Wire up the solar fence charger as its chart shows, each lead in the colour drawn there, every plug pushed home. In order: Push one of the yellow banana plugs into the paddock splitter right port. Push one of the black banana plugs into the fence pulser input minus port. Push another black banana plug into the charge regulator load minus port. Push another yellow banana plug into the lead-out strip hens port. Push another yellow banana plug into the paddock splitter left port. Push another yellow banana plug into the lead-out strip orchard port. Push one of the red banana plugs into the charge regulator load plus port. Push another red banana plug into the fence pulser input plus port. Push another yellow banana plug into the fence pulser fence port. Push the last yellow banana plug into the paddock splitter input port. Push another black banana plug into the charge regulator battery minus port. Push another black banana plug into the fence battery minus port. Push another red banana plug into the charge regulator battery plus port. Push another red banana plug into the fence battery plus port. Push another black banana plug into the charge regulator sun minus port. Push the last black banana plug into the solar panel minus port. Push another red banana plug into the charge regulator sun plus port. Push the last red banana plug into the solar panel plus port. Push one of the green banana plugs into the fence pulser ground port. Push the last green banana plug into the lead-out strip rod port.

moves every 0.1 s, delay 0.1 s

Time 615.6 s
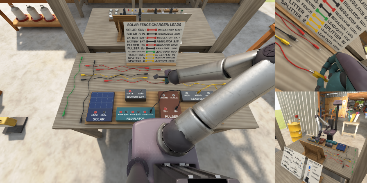C562 R553670367510600499510500599001t518535606i518556609m506546563r490542556l478542551e583545299 E500562

R539452459496519480500e431447452
R543461456494522478500e440463462
R547470453492524477500
R550482451489525476500
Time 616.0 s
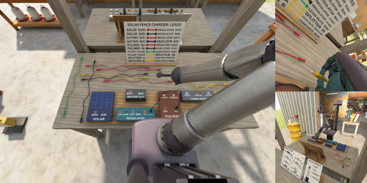C562 R568654353531595490532499595000t518535606i518556609m506546563r490542556l478542551e562530285 E500562

R553492449487525476500
R554499449486524478500
R555505448486522480500
R555510448487520483500e530517524
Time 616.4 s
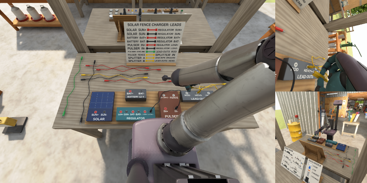C562 R586651335548581466558500582000t518535606i518556609m506546563r490542556l478542551e562531288 E500562

R554515449488517485500e536521524
R553522450489515488500
R549528453490512490500
R539534462493508493500
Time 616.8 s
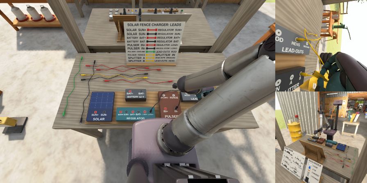C562 R604656317551567446573500568000t518535606i518556609m506546563r490542556l478542551e574538295 E500562

R528536473496505496500
R515533485498502498500
R506525493e524528518
R501515498e515518511
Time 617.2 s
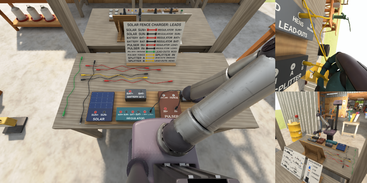C562 R612667308550562439577500564000t518535606i518556609m506546563r490542556l478542551e585549303 E500562

R500507499500500499500
hold
hold
hold
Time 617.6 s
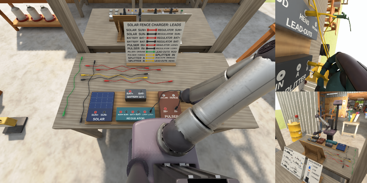C562 R613670308550561439577500564000t518535606i518556609m506546563r490542556l478542551e588552304 E500562

R503506498
R506512497
R506517497
R504517497
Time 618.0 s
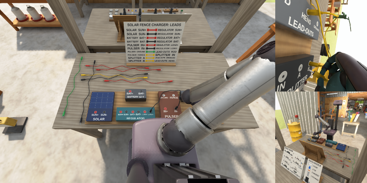C562 R614673307550561439577500564000t518535606i518556609m506546563r490542556l478542551e590555306 E500562

R502514498
R501510499
R500507499
R500504499
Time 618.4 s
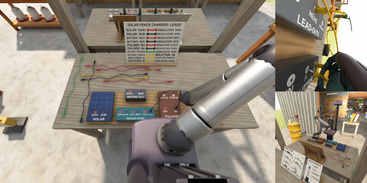C562 R615677307551561439577500564000t518535606i518556609m506546563r490542556l478542551e592559308 E500562

hold
Rt503523485i506475479r500501500
hold
hold
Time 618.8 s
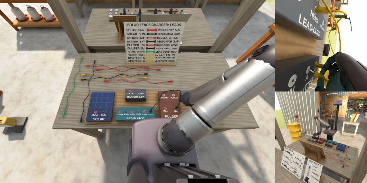C562 R615677307551561439577499564000t518535606i519556609m506546563r490543556l478542551e593559309 E500562

hold
hold
R497501500
R495500500
R494500500
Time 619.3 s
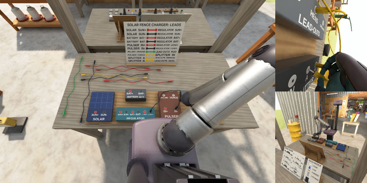C562 R615677307551561439577499564000t518535606i519556609m506546563r490543556l478542551e592559309 E500562

R493500500
R493501500
R493501501
R494501503
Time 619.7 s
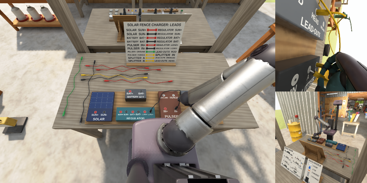C562 R613678307551561439577499564000t518535606i519556609m506546563r490543556l478542551e592560310 E500562

R493501506
R493501508e500503503
R493501509
R493502509
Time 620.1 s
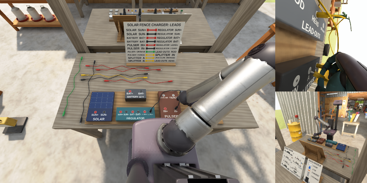C562 R611677309551561439577499564000t517536606i518556609m506546563r490543556l478542551e592560311 E500562

R493503508
R494503507
hold
hold
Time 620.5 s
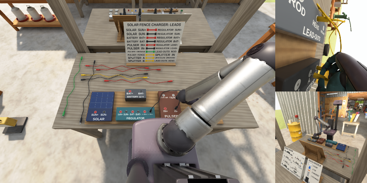C562 R610677311551561439577499563001t515535607i518556610m506546563r490543556l478542551e591561312 E500562

hold
hold
R495501503
R494501504
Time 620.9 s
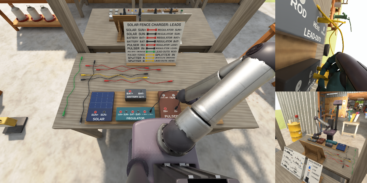C562 R610678311551561439577499563001t515535607i518556610m506546562r490543556l478542551e591561313 E500562

R495502503t507523483i507475478
R497504501
R498505500
R498507500
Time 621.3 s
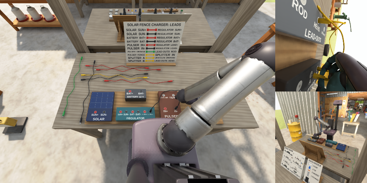C562 R610678312551560439577499564001t515535607i518556610m506546562r490543556l478542551e591562313 E500562

R498509500
R498510500
R498510500t505524482i506475479
R498509500
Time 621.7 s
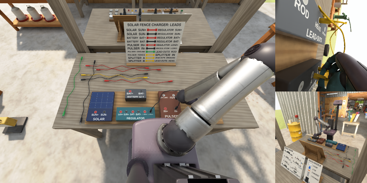C562 R610679312551561439577499564001t515535607i518556609m506546562r490543556l478542551e592563314 E500562

hold
R498506499
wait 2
R499504499t505519488i505480485
R499502498t502507497i502492496
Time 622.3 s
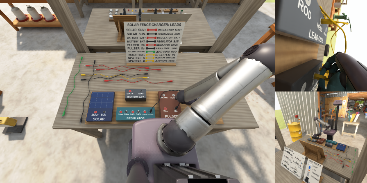C562 R610680312551561439577499564001t514535607i518556610m506546562r490543556l478542551e592564314 E500562

R499501498t500499500i500501500
R500499498t500497500i499503500
Rt500494500i499505499
R501498497t501488501i498512498m500499505r500498503l501498504
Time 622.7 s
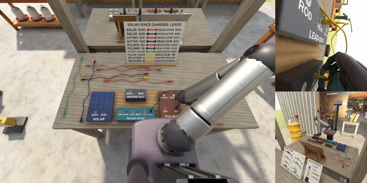C562 R610680311551561439577500564006t514532607i518560609m506546562r490543556l478542551e592563313 E500562

Rt502490501i499510498m500499506r500497504l500499503
Rt503498499i500505499m500500506r500498506l501498506
Rt502503499i500499500m500500506l500499503
Rm500499505r500500503l500500503
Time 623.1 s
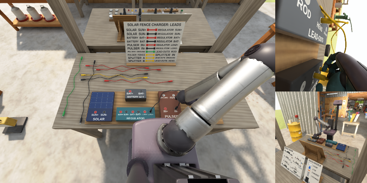C562 R610680311551561439577500564017t517525606i517568608m506545570r490540562l478539556e592563313 E500562

Ri500499500m500499504r500500503l500500502
Rr500500504l501499502
R498497501i500499500r500500503l501499502
R494492506t501503499i501495499m500500499r500501500l501500500
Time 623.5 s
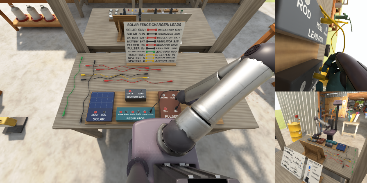C562 R610680311551561439577500564014t517527606i517567608m506544574r490540566l479539559e592563313 E500562

R492483509t500501500i500499500m500500501r500500501l500500501
R491473510i500501500m500500501e486475487
R495463511502506501500r500500501
R501454515505515504500
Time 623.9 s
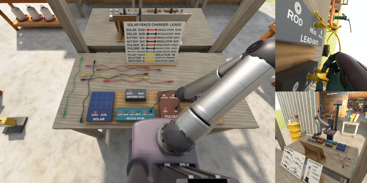C562 R608672315550562439578499563012t517528606i518566608m506543574r490540567l479539560e587555310 E500562

R507451519509525506500
R510454522512532507500
R511463523514536506500e492482475
R512472523515538505500
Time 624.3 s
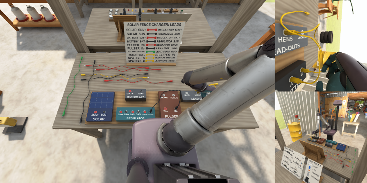C562 R610657322524572435594499533013t517528606i518567608m506544575r490540567l479539560e580543298 E500562

R512479522515539503500
R513484520516539502500
R512488519516538500500
R512492518516538498500
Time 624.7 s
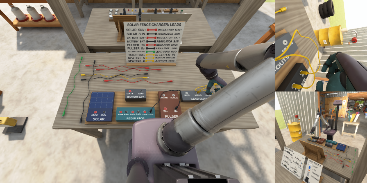C562 R613651329494584446599500488013t517528606i518567608m506544575r490540567l479539560e582543296 E500562

R511494518515538496500
R510496518514538494500
R509498518513538493500
R508500518513538491500
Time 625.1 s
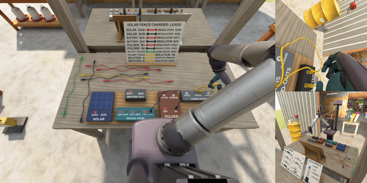C562 R616650337479592468584500446013t517528606i518567608m506544575r490540567l479539560e586547299 E500562

R509503519512538490500
R509505520511539488500
R508510522509539487500
R508514524508538486500
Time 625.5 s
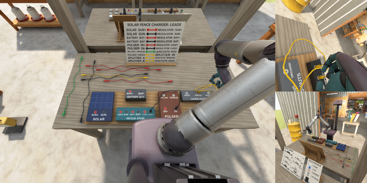C562 R619652345483598489551500414013t517528606i518567608m506544575r490540567l479539560e588552304 E500562

R508519525506536487500
R509524525504533487500
R507524521503528489500
R505521517502520492500
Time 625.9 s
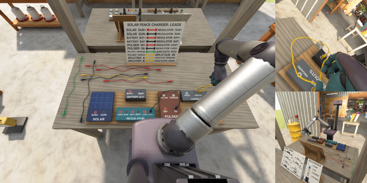C562 R623660354495600499513499401013t517528606i518567608m506544575r490540567l479539560e591561312 E500562

R503514510501512495500
hold
R500502501
hold
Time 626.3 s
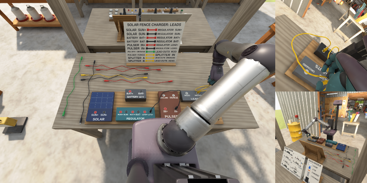C562 R624664357500600500503500400013t517528606i518567608m506544575r490540567l479539560e592565315 E500562

hold
hold
B501496500
B506486500
B512472500
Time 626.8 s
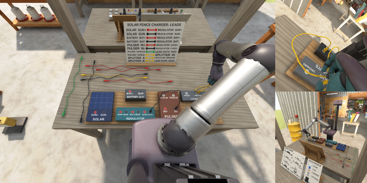C562 R624663357500600500503500400013t517528606i518567608m506544575r490540567l479539560e594565316 E500562

B518460500
B521451500
B522448500
B520451500
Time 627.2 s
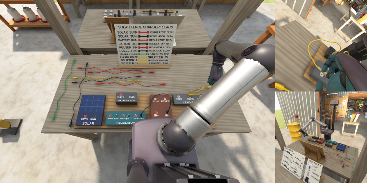C562 R624664357500600500503500400013t517528606i518567608m506544575r490540567l479539560e592566315 E500562

B517459499
B513471499
B507485500
hold
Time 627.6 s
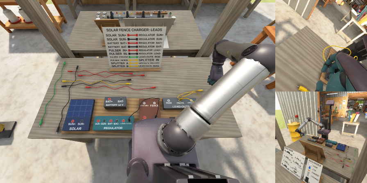C562 R623664356499600500503500400013t517528606i518567608m506544575r490540567l479539560e590565315 E500562

hold
hold
hold
hold
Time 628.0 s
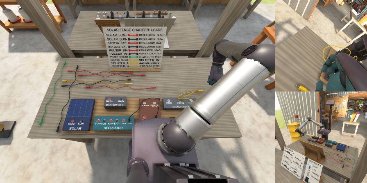C562 R624664357500600500503500400013t517528606i518567608m506544575r490540567l479539560e592565316 E500562

hold
hold
R499504499
R499510499
R499519500
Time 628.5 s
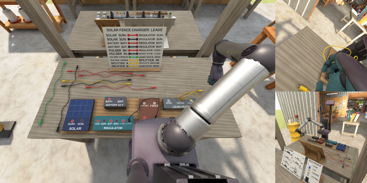C562 R624664357500600500503500400013t517528606i518567608m506544575r490540567l479539560e593566316 E500562

R499524500
R499523500
R499517499
R499509499
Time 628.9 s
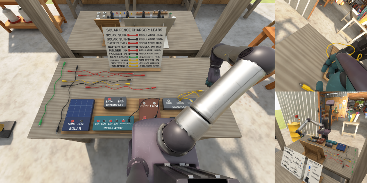C562 R624672357500600500503500400013t517528606i518567608m506544575r490540567l479539560e594571318 E500562

hold
hold
hold
R498504499
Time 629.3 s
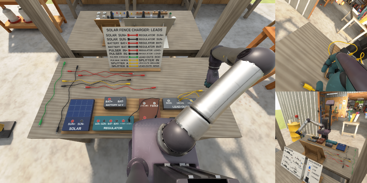C562 R624674357500600500503500400013t517528606i518567608m506544575r490540567l479539560e594571318 E500562

R496510500
R493521500501499500500
R490531501501498499500
R489539501501497499500
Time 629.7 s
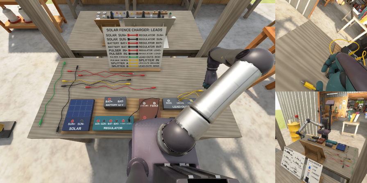C562 R622680357500600500504500400013t517528606i518567608m506544575r490540567l479539560e595574320 E500562

R489542502500497499500
R492540501500497500500
R495535501
R497526499
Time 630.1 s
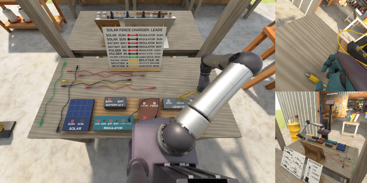C562 R619694358500600500507500400013t517528606i518567608m506544575r490540567l479539560e595582324 E500562

R498517499
R499509499
hold
hold
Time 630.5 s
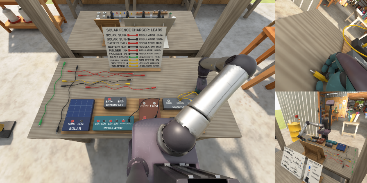C562 R619698358500600500507500400013t517528606i518566607m506544575r490540567l479539560e596585325 E500562

hold
Rt500505500i500496501
hold
Ri500496501
Rt501502500i501496501
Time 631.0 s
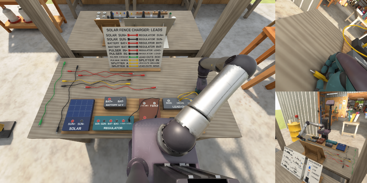C562 R619698358500600500507500400007t517532606i518563607m506544574r490540567l479539560e596585325 E500562

Ri501495500
Rt500498500i500495500
Rt500496500i500495500
Rt501508496i501493496m500500498r500500498l500501499
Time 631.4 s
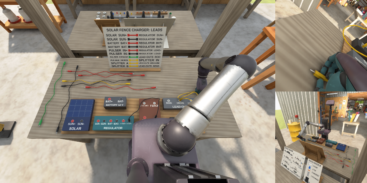C562 R619698358501600500507500400005t517531606i518558607m506544574r490540567l479539560e596585325 E500562

Rt502519491i503486491m500500497r500500497l501500497
Rt503525485i504482486m500500497r500500497l501500497
R499496499t503522487i504482488m500500497r500500497l501500497
R499491499t503523486i504480486m500500497r500500497l501500497
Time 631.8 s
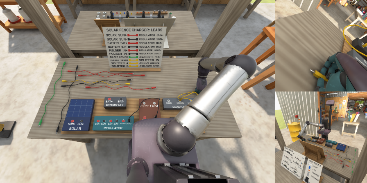C562 R619698358500600500507500400000t518535605i519557606m506544571r490540563l479539557e596585325 E500562

R500482499m500500497r500500497
R500472499i505479485m500500497r500500497l500500498
R500469499
R499472499m500500497r500501497l500501498
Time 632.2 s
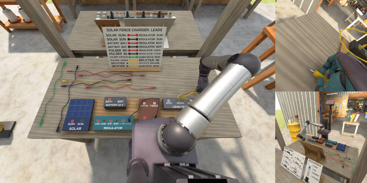C562 R619691358500600500507500400000t518536605i519557607m507544567r491540559l479539554e595580323 E500562

R499481499
R499489499m500500497
Rm500501498r499501499l500501499
hold
